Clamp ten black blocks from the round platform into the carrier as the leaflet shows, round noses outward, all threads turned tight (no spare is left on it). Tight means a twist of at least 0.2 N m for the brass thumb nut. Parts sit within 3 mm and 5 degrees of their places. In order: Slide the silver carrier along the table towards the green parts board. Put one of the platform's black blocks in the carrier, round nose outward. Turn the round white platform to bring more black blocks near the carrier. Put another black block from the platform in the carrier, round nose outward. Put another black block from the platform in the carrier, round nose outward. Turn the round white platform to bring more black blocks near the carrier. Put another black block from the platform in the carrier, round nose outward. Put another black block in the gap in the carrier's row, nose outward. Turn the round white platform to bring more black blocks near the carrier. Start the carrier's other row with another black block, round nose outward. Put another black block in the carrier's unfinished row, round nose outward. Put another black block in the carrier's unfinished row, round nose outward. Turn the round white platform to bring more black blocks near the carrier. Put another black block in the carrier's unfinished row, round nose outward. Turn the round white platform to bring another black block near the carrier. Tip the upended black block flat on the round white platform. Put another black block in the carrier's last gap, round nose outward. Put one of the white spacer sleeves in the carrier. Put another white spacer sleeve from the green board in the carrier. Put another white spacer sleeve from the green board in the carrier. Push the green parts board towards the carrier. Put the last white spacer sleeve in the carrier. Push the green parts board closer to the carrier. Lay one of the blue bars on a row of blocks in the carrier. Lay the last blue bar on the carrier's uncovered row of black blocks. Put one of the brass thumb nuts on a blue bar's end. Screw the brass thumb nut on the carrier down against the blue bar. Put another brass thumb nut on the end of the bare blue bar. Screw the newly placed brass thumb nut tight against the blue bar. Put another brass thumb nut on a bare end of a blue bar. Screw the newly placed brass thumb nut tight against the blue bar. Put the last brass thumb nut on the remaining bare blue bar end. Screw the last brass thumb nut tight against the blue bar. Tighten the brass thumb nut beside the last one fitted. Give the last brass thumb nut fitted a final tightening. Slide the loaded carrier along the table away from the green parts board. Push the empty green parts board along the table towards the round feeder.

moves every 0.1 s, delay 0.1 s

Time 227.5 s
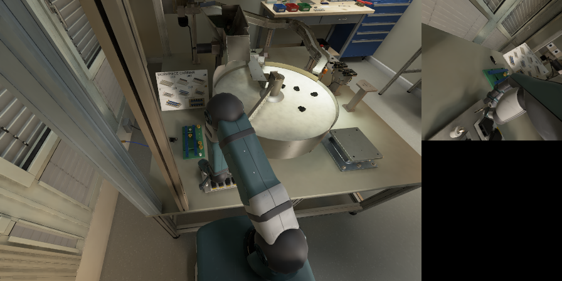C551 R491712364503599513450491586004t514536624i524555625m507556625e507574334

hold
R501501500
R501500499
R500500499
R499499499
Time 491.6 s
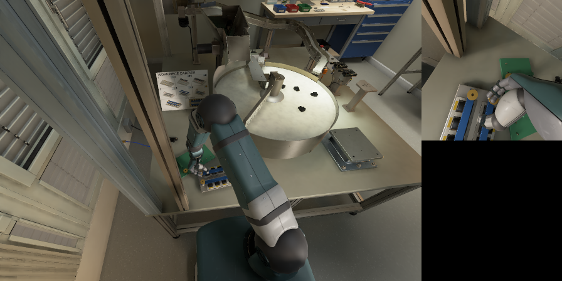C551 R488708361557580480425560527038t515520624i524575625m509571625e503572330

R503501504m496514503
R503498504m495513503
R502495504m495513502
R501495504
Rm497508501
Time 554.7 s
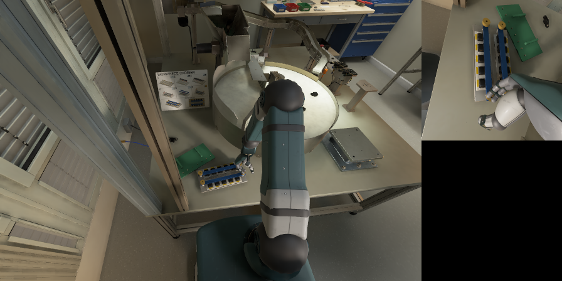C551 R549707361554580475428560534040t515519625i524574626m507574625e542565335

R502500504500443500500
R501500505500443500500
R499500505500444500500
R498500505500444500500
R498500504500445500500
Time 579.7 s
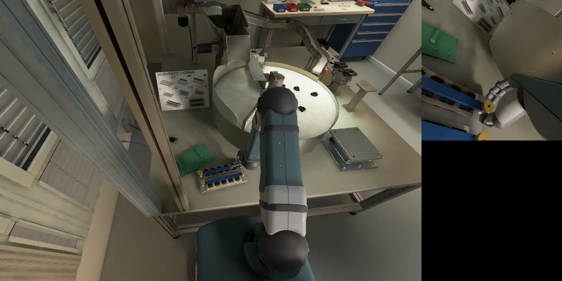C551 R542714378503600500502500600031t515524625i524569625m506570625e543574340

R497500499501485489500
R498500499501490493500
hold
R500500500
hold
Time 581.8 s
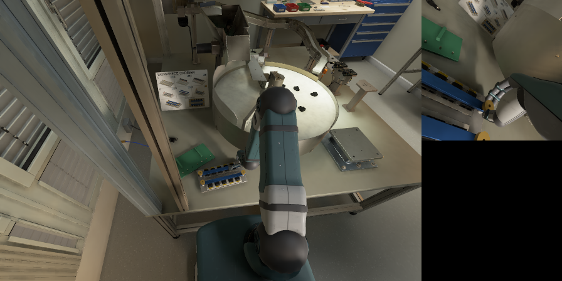C551 R542715378502600500503500600015t512532624i523562624m506562624e543574340

R503499501502514510500
R503499501502514509500t512536483i498484494
R503499501502513509500
R502499501502509506500
hold
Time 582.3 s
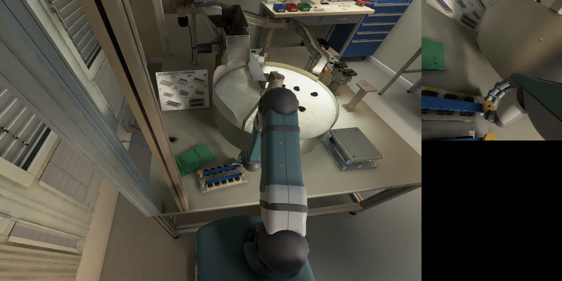C551 R542714378486599504527500596014t509532623i524561624m507562624e545575341

Rt515536483m499484493
hold
Rt513527489i498488496m499488495
Rt504510498i499496499m499496499
Rt500499500i500501500m500501500
Rt500497500i500503500m500503500
R501500501t500496500i500505500m500505500
Rt504493500i500509500m500508500
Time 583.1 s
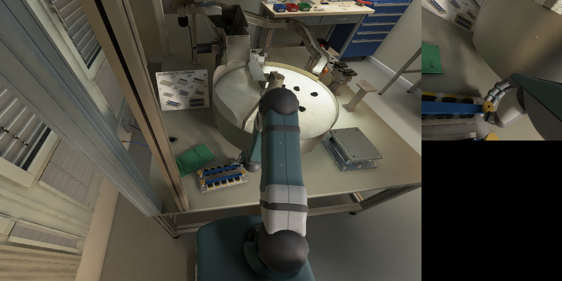C551 R542714378484599505530500595019t507529624i524562625m507564624e545575341

Rt507493501i500506501m500505501
Rt507496501
Rt504500500
hold
hold
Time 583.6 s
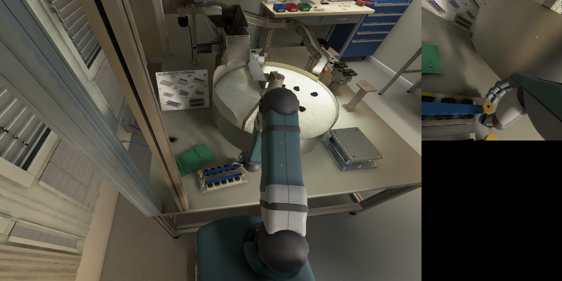C551 R542714378484599506530500595032t515523624i524570626m507570625e545575341

hold
R499500500498492494500
R497500499497484489500t500500501
R497499500498480486500
R497499500499480486500
R497500500500480486500
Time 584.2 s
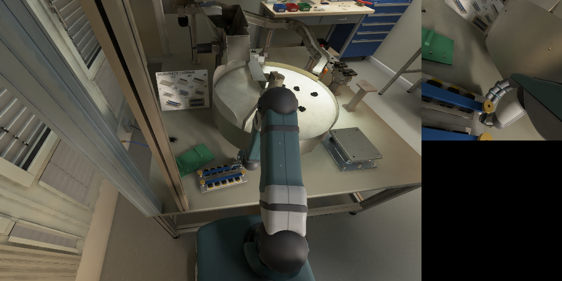C551 R542714378499600501508500600031t515523625i524570626m507570625e544574340

R497500499500480486500
R497501499501480486500
R497501499503482487500
R498500499502488492500
hold
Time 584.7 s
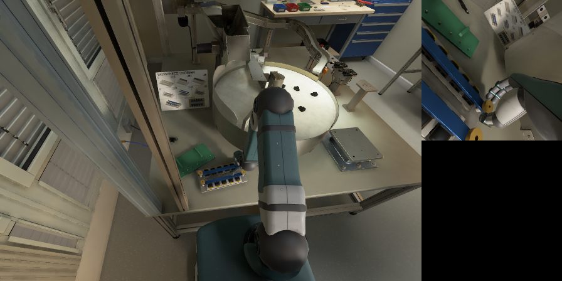C551 R541715378522597506474500596031t515523625i524570626m507570625e541574340

hold
hold
R500500501500501501500
R500500502500502501500
R500501501501498499500
R500501499502493495500
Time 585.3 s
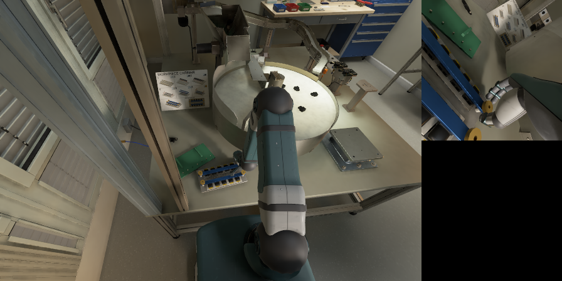C551 R541714378523597506473500596031t515523625i524570626m507570625e541574340

R499501498502491493500
R499500499502491493500
R499500500502494495500
hold
hold
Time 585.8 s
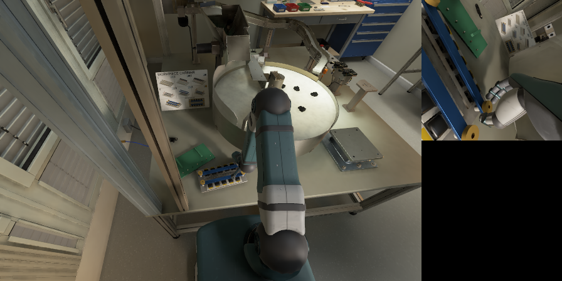C551 R541714378531594513461500592031t515523625i524570626m507570625e540576341

hold
R500500499t500512500i499489500m500488500
Rt501510498i499495499m499496499
Rt500505500i500495500m500496500
Rt501506498i500496499m500497499
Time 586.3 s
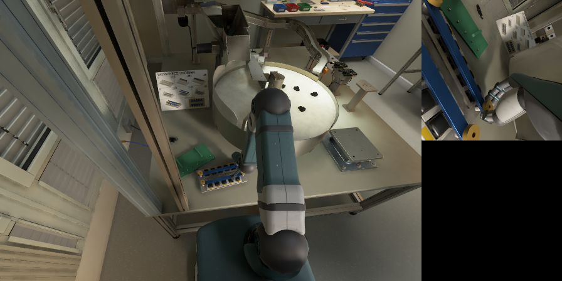C551 R541715378531594513460500592020t515529625i524564626m506564625e540576341

Rt502520494i499489497m500489497
R500500500500501501500t504534486i497483494m499483493
R500500501499504503500t505539481i496481492m498482491
R501499501497507506500
R501499502497509507500t505538482i497482493m499482491
R502499502498510507500
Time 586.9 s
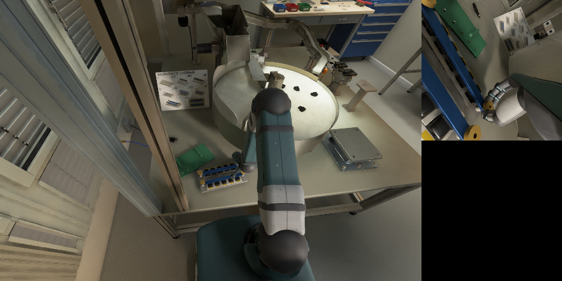C551 R541715377528596510466500594015t514531624i523562625m504562625e540575341

R502498502498510507500
R502499502498510507500
R502499502499510507500t507536483m501484492
R502499502499510507500t508535484i497483494
R502499502499510507500
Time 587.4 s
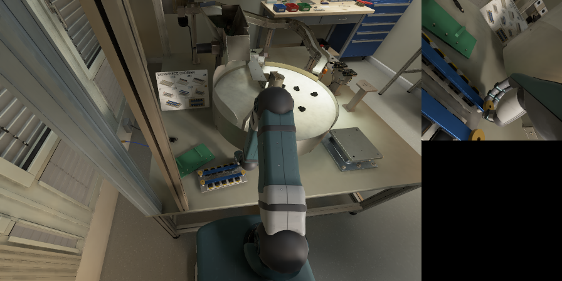C551 R541715378516599503483500598015t511531624i524560625m505561625e541574340

R502499501499510507500t509534485i497485494m499485493
R502499501500510506500t510532487i496487495m498486494
R502499501500509506500t510530488i496488495m498487494
R502499501500510507500t511528489
R502499501500510507500
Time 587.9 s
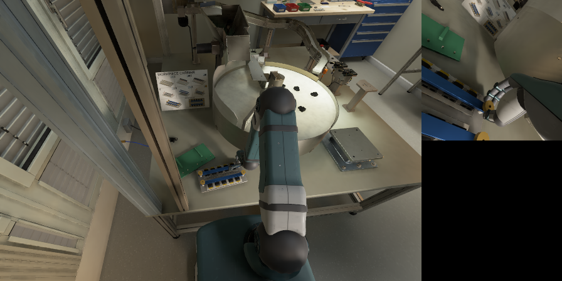C551 R541715378504600500500500600014t510531624i525560625m506562625e543574340

R503499501501510507500t513527490m499487495
R503499501501510507500t514528489
R503499501501510507500t515529488m499486494
R503499501501510507500
R503499501501510507500
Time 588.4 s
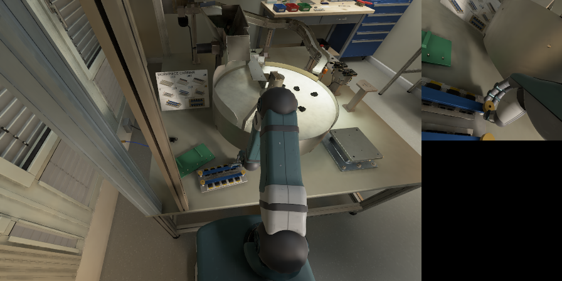C551 R541715378492600501517500599015t509531624i525560625m506562625e544575340

R502499500502510507500t516530488i497486494
R502499500502510507500
R502500500502510507500
Rt518530487i496486494
R501500501501503502500
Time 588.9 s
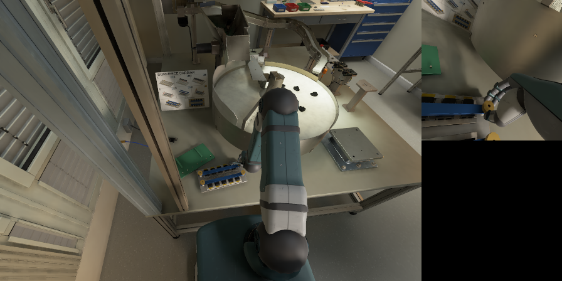C551 R542715378482598506532500595014t508532624i525560625m505562625e545576341

Rt519531487i496485494
Rt520532486m500486494
R500500500500500500500t520533485i497484493m500485493
Rt521533485
Ri497483493
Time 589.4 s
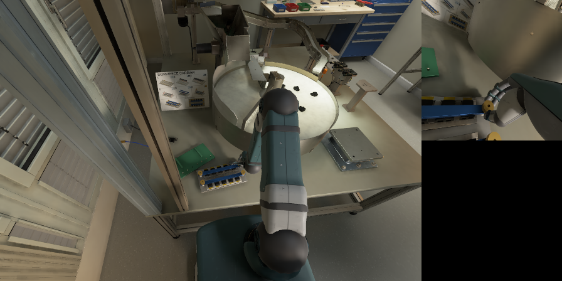C551 R542715378480598508535500594014t508532623i523561625m506562625e545576341

hold
Rt518529488i497485494m500487494
Rt509512497i499494498m500494498
R500500501t500499500i500501500m500501500
Rt500497500i500503500m499503500
Rt501496500i500505500m500504500
Rt505492500i500509500m500508500
Rt508493500i500506500m500506500
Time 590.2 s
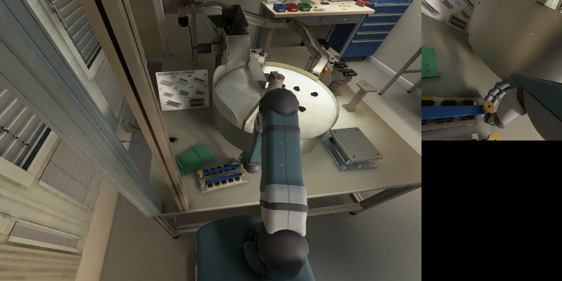C551 R542715378480598508535500593022t507527624i524565625m506565625e545576341

Rm500503500
Rt504500500
hold
hold
hold
R499499500498491494500
